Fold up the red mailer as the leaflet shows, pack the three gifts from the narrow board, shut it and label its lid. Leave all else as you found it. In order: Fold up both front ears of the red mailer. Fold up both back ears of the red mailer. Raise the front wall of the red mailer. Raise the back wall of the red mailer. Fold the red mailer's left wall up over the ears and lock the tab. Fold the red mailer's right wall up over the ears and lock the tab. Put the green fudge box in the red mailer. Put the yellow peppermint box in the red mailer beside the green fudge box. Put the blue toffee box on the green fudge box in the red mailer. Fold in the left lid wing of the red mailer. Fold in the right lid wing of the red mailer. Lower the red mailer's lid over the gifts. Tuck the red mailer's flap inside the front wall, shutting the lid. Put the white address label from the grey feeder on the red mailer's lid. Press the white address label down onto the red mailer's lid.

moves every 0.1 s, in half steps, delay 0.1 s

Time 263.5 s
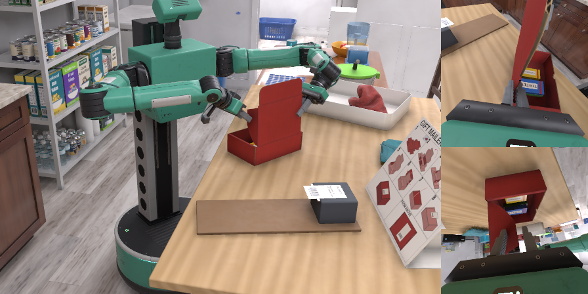C525 R529669672559565548436500577034e404641631 L577674691441564451439504579006e606647810

R481516528 L481500518473496476500
R479520524 L481502518471498475500
R481522521 L482506516470498477500
R484524518 L482508516470498477500
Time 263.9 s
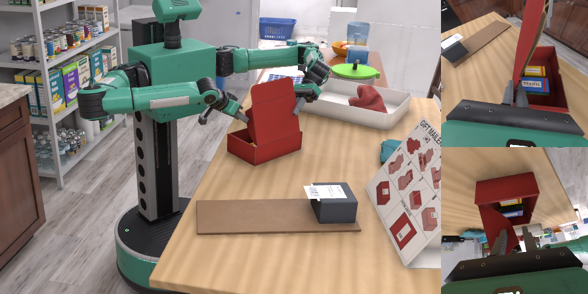C525 R525673677559565548436501577034e402642631 L574675695452562438442530575006e605649820

R485526519 L482508516472498478500e491504544
R485528519 L482510516473498476500
R485530516 L482512516471498475500
R487530513 L483514515470500477500
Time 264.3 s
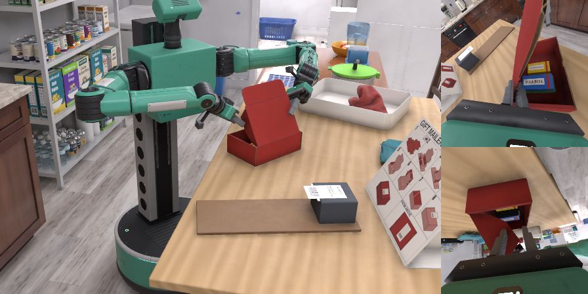C525 R523678681559565548436501577034e400644631 L571677698462556426448554567006e604650830

R489530511 L483514515470500477500
R491528511 L485514513473500479500
R494518508 L488508509483500489500
hold
